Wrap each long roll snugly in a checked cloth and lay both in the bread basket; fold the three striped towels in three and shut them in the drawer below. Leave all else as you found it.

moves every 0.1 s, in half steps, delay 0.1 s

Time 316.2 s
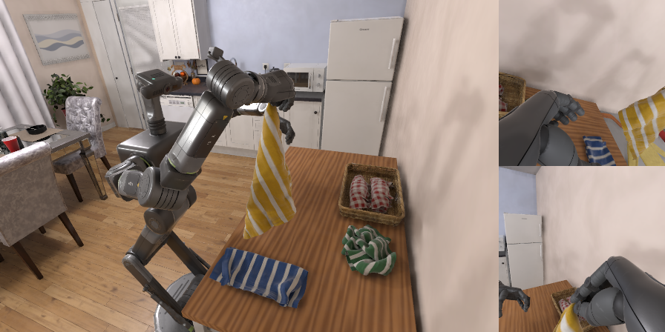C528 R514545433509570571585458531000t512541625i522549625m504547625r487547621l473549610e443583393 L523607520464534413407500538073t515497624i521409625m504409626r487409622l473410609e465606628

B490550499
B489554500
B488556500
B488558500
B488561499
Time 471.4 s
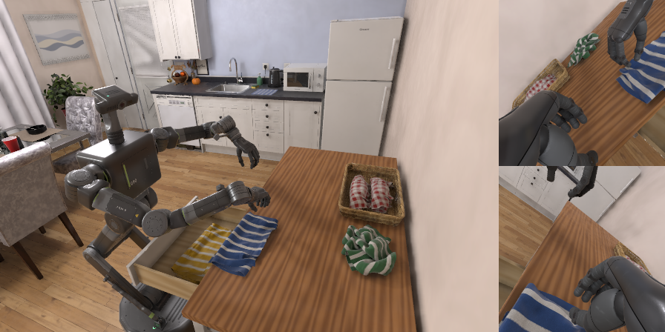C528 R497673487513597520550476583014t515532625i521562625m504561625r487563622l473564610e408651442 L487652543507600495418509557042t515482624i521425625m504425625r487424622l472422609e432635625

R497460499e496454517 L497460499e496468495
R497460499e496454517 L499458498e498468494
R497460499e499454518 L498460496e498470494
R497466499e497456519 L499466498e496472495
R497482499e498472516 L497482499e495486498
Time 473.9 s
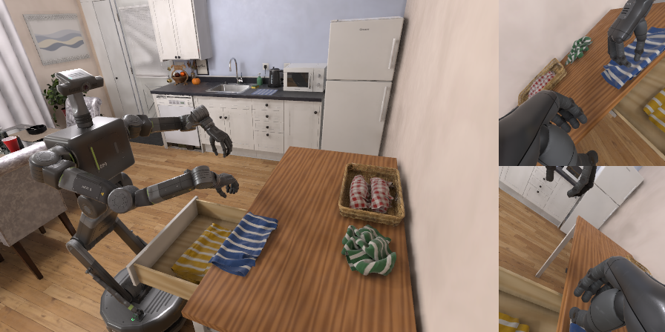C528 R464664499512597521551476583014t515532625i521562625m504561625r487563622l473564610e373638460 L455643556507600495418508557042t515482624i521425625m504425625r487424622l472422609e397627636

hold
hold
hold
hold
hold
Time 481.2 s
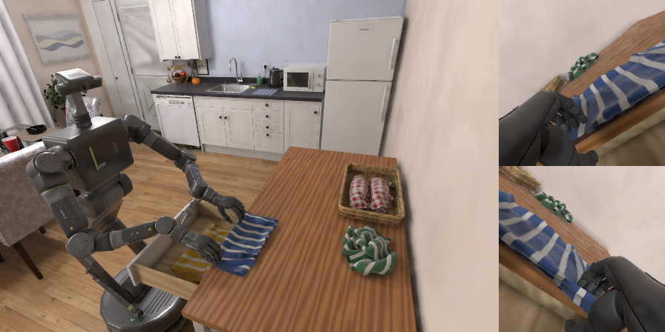C528 R452700442543589484583454467050t515515625i521579625m504580625r487580622l473582610e333674442 L472696491542589484417545533042t515482624i521425625m504425625r487424622l472422609e401662580

L516508491501500502500
R498500501 L507518497
R498502501 L502520499
L498516501
R498502501 L498508501
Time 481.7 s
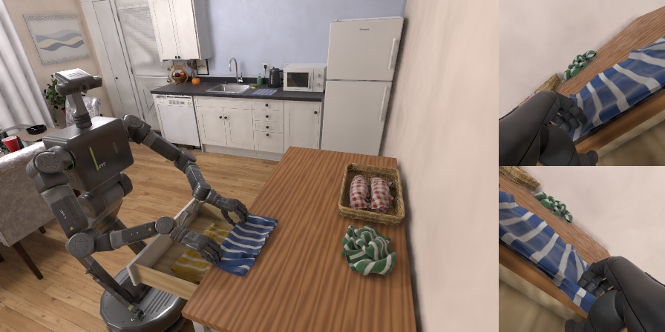C528 R452700442543589484583454467049t515515625i521579625m504579625r487580622l473582610e333674443 L475699489541590484416544533042t515482624i521425625m504425625r487424622l472422609e401662578

Rm501499500
hold
hold
R498502501 L494500502m500501501
L489500505
R496502502 L483500507e499502513
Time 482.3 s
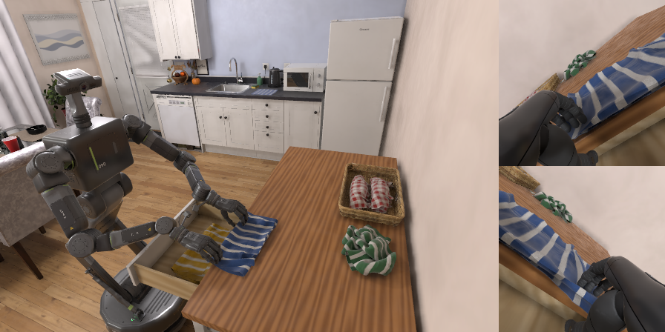C528 R452700442543589483583454467050t515515625i521579625m505580625r487580622l473582610e333674443 L474700490541590484417544533043t515482624i521425625m504423626r487424622l472422609e401662578

L480500509499500498500e498504516
R494502502m500498499 L480500509m501504499
L480500509
Rm499497499 L483500507500500500500
L487500505m500504499
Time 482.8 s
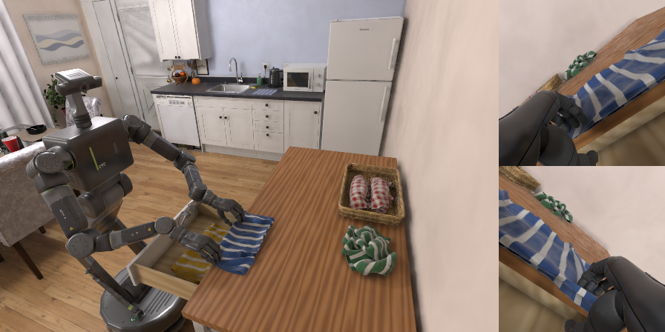C528 R451700442543589484583454467050t515515625i521579625m504581625r487580622l473582610e333675443 L470700491542589483417545533042t515482624i521425625m505424626r487424622l472422609e400664582

R496500502m499496500
hold
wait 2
R500500500t500505500i500495500m501494500r500495500l500497500 L500498500t500495500i500505500m500505500r500505500l500506500
R502498499m501495500 L504496498
R504498498t500505500i500495500r500494500 L506496498i500505500r500506500l500506500
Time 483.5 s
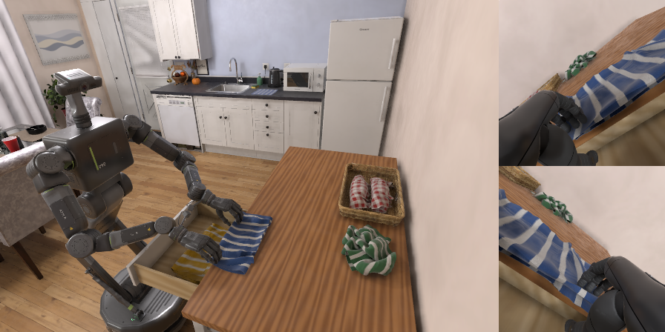C528 R451700442543589483583454467046t515517625i521577625m504579625r487578622l473580610e333675443 L469699492542589484417545533038t515479624i521427625m504426625r487427622l472425609e400664582

R502498499t500505500i500495500m500495500r500494500l499497500 L506496498t500496500i500505500m500505500r500506500l500505500
R502498499t500504500m500495500r500494500 L506496498i500505500m500505500r500506500l500505500
R502496499t500505500i500495500m500495500r500494500l500497500 L504496498t500496500i500505500m500505500r500506500l500505500
R502496499501500502500t500505500i500495500m500495500r500494499l500497500 L504496498502500504500t500496500i500505500m500505500r500506500l500505500
Rt500505500i500495500m500495500r500494499l500497500 L504494498t500496500i500505500m500505500r500506500l500505500
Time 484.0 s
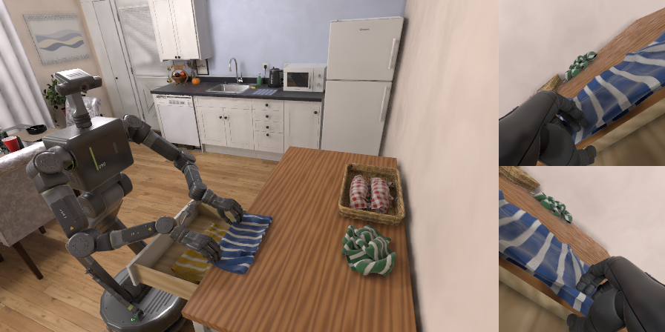C528 R452699442543589484583454467033t515524625i521571625m504574625r487569622l472576610e334674442 L471699491542589484417545533026t515474624i521434625m504432625r487436622l472434609e400663581

R500496500502500504500t500505500i500495500m500495500r500494500l500497500 L504494498502500506500t500496500i500506500m500505500r500506500l500505500
Rt500505500i500495500m500494500r500495500l500496500 L502494499503500507500t500496500i500506500m500505500r500506500l501505500
R498496501501500506500t500505500i500494500m500494500r500495500l500496500 L504492498505500513500t500496500i500506500m500505500r500506500l501505500
R498496501501500506500t500505500i500494500m500494500r500494500l500496500 L504490498505500517500t500496500i500507500m500505500r500506499l500505500
R499494498505500511500t500505500i500493500m500494500r500495500l500495500 L504490498506500519500t499496500i500507499m500505500r500506499l500504500
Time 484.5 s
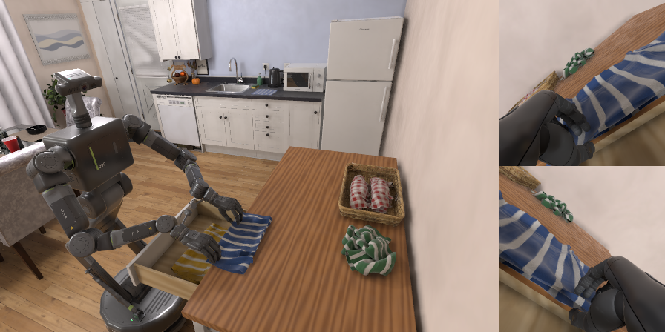C528 R453698442540590484584457467020t515531625i521564626m504568626r487561622l472570610e336673442 L472697491535593487414538534013t516468624i521441626m504439626r487445622l473441609e403660579

R501494497506500515500t500505499i500493499m500494499r500494500l500495500 L504492498508500518500t499495500i500508499m500506500r500506500l500505500
R502494499507500517500t500506499i500492499m500493499r500494500l500494500 L502494499t500495500i500507499m500506500r500505500l500505500
R500494500507500517500i500493499m500494499r500494500l500494500 Lt500494500i500506499m500506500r500504500l500505500
R500494500506500515500i500494500m500494500r500494500l500494500 Lt500494500i500505499m500506500l500504500
R498496501504500509500t500504500i500493500m500494500r500494499l500494499 Lt500493499m500506499
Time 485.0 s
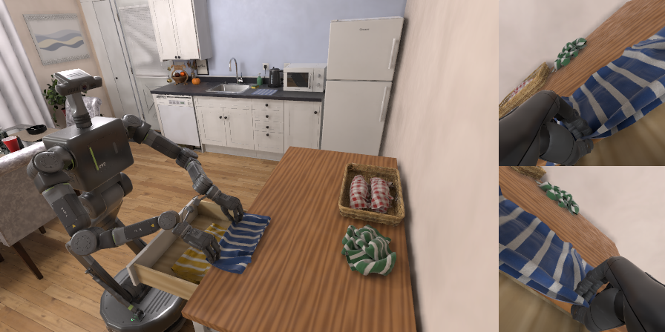C528 R453697441529595489588469465007t515536624i521557626m504560626r487553622l472562610e340669440 L472697490526596490411528535002t515464625i521449626m504446626r487452622l472449609e405657577

R498496501502500506500t500505500i500492499m500494500l500494499 Lt500495499i499503499
R498498501t500501499i500492498m500493499l500494500 Lt501487497i499507498m500504498
Ri499496498m500493499l500495500 Lt502481494i499510496m500505497
Rm500492499l500495500 Lt502476491i499513495m500507496
Rm500493499l500495500
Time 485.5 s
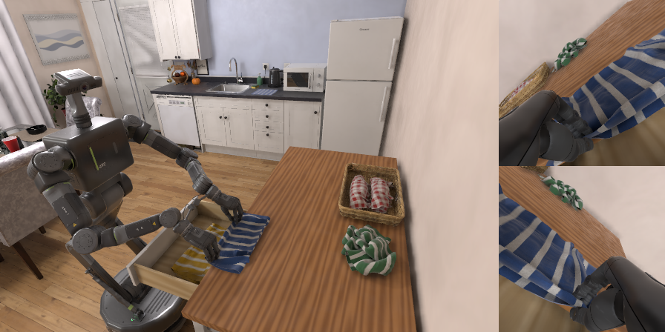C528 R453696442526596490589473465006t514532625i521552626m504554626r487548621l472553609e341668440 L472696490526596490411528535000t515463626i522448626m504448627r487453622l472451609e405657577

R498502501t501510498i500495499m500498498
Rt502516495i499491497m501497497
Rt502521493i499488496m501496497
Li496512495
hold
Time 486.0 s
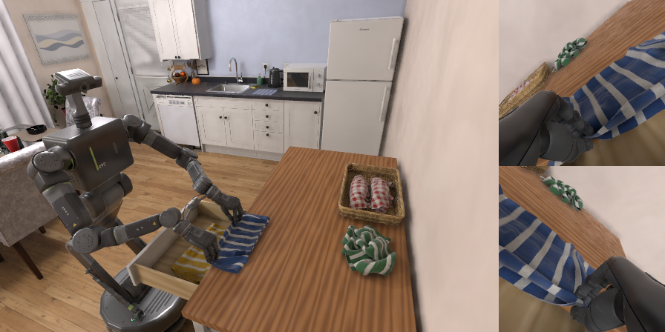C528 R453696442526596490589473465002t514535624i521551626m504552625r487548621l472549609e342668440 L472696490526596490411528535000t514463626i524450626m503448626r487453622l472451609e405657577

hold
Rm500495498
Rt503520493
R497496499 L501490502
R499484498 L501480502
R498470496 L501466502
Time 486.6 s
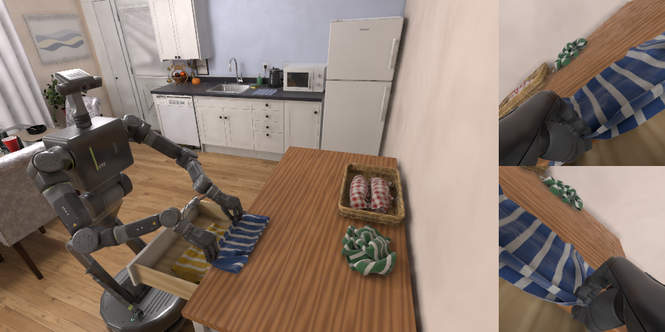C528 R453695442525596490590473465000t513536624i521551626m504552625r487548621l472549609e342668440 L472695490526596490411528535000t513463625i521449626m503448626r487453622l472451609e405657577

R500456496 L501458502e515480504
R499452498 L503452501
R499452498 L502456504
R499462498 L501462502
R501468497 L501470502
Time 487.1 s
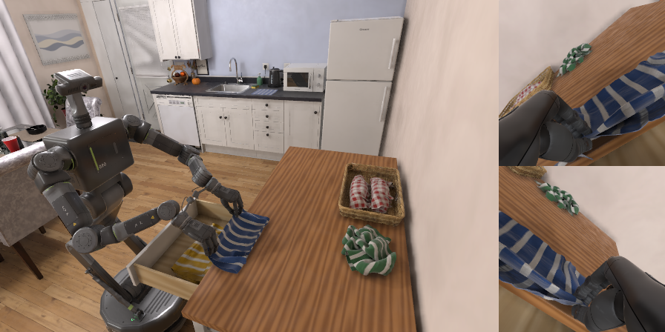C528 R453685441526596490589473465000t513536624i521551626m504552625r487548621l472549609e344665438 L473685490526596490411528535000t513463625i521449626m503448626r487453622l472451609e408653578

R499480498e505488491 L501480502
hold
R497496499 L499496503
L499498503500500500500
hold
R496498500 L497500503
R488500503499500498500 L490502507
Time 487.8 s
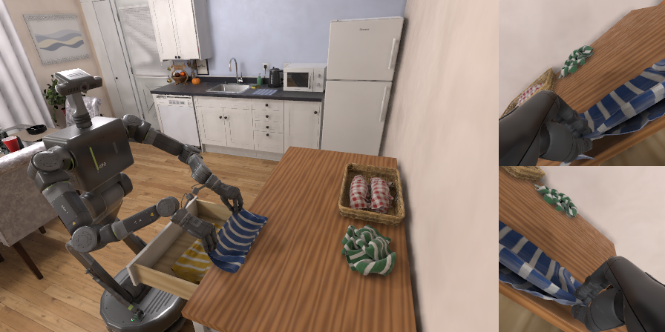C528 R453683441525596490590473465000t513536624i521551626m504552625r487548621l472549609e344664437 L473683490526596490411528535000t513463625i521449626m503448626r487453622l472451609e409652578

R477504508498500496500 L479506511499500498500
R468510512498500496500 L470508517498500496500
R462512514498500496500 L464512518498500496500
R461516515498500496500 L462516518498500496500
R461518515 L462520518
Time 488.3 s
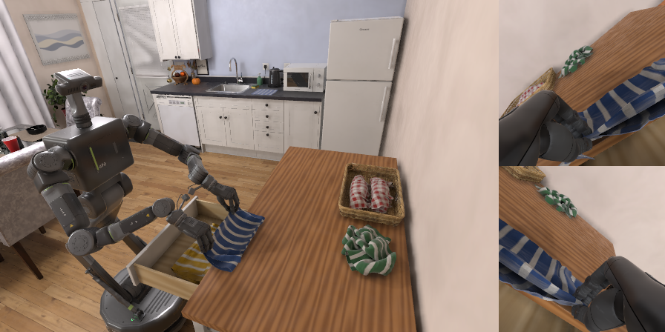C528 R447685444528595490589470465000t513536624i521551626m504552625r487548621l472549609e338669437 L467685493528595489411530535000t513463625i521449626m503448626r487453622l472451609e406656583

R462520512 L464522518
R463522511 L465524515
R465524510 L465524515
R464526513 L466526517e487514521
R464524513 L466526517e487512521
